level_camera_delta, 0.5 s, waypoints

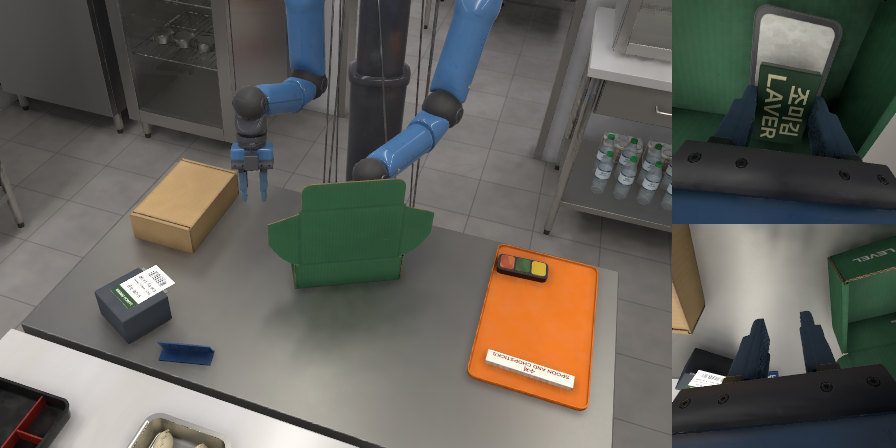R -166 960 1201, 2 97 -26, 100 0 5, 34. L 98 1057 1122, 0 100 1, 99 0 16, 54. Base. Camera 1111, 2 66 75, 100 -3 0

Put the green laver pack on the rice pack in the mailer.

R500500501500500500500 L500515501499500500514 B500500500
